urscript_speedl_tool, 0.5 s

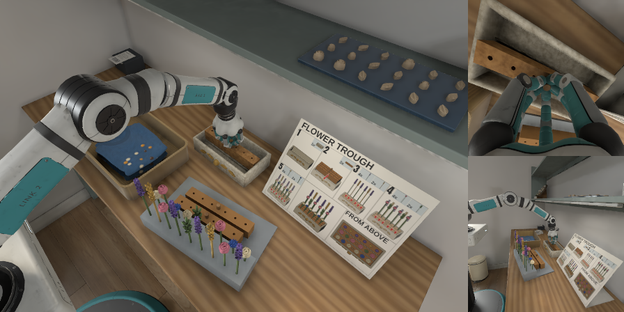R 3 751 720, 10 99 14, 37 9 -92, 8, tips 0 -12 147, 13 -4 147, 8 10 147, -7 9 146, -10 -4 147. Base. Camera 847, 1 76 65, 100 -2 0

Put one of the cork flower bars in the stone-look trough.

speedl(in_tool([-0.001, -0.001, 0.009, -0.02, 0.03, 0.03]), a=5)
rq_move(255)
set_thumb([0.000, 0.000, 0.000])
set_index([0.000, 0.000, 0.000])
set_middle([0.000, 0.000, 0.000])
set_ring([0.000, 0.000, 0.000])
set_little([0.000, 0.000, 0.000])
set_base([0.000, 0.000, 0.000])
